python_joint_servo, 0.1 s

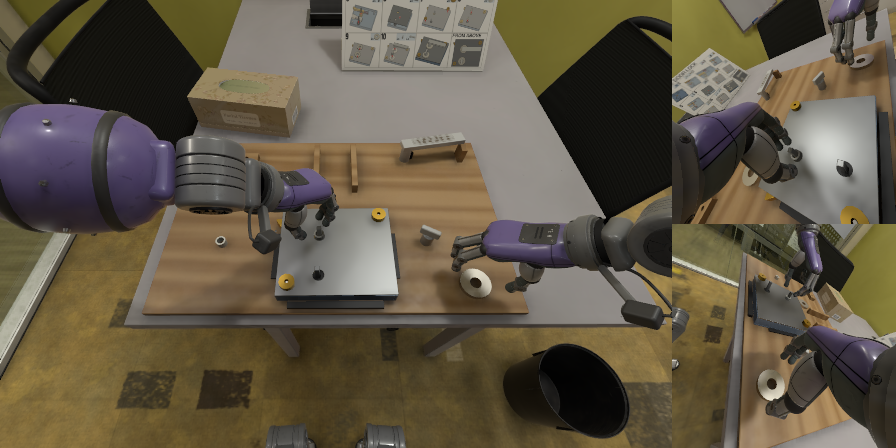R joints 61 86 -62 127 85 -33 -28, 358 -240 797, 0 0 -100, 50 87 0, 70, tips 15 5 124, 24 89 126, 7 89 125, -10 40 66. L joints 109 46 -105 124 42 -46 49, 438 39 817, 1 -2 -100, -68 73 -2, 31, tips 15 -22 124, 24 -68 126, 6 -68 126, -10 -41 66. Torso joints 381. Base. Head 0 58. Camera 171 0 1246, 53 0 -85, 0 -100 0
right.servo_j([1.072, 1.503, -1.087, 2.214, 1.488, -0.577, -0.480])
right.gripper.move(0.070)
right.move_thumb(0.015, 0.005, 0.124)
right.move_index(0.024, 0.089, 0.126)
right.move_middle(0.007, 0.089, 0.125)
right.move_ring(-0.010, 0.040, 0.066)
left.servo_j([1.897, 0.807, -1.826, 2.159, 0.735, -0.808, 0.848])
left.gripper.move(0.031)
left.move_thumb(0.015, -0.022, 0.124)
left.move_index(0.024, -0.068, 0.126)
left.move_middle(0.006, -0.068, 0.126)
left.move_ring(-0.010, -0.041, 0.066)
torso.move(0.381)
base.move(0.000, 0.000, 0.000)
head.move(0.002, 1.011)

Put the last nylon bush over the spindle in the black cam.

right.move_index(0.024, 0.090, 0.126)
right.move_middle(0.006, 0.089, 0.125)
left.servo_j([2.067, 0.875, -1.957, 2.147, 0.980, -0.638, 0.560])
left.gripper.move(0.035)
left.move_thumb(0.015, -0.021, 0.125)
left.move_index(0.024, -0.073, 0.126)
left.move_middle(0.006, -0.072, 0.126)
left.move_ring(-0.010, -0.041, 0.065)
base.move(0.000, 0.000, -0.001)
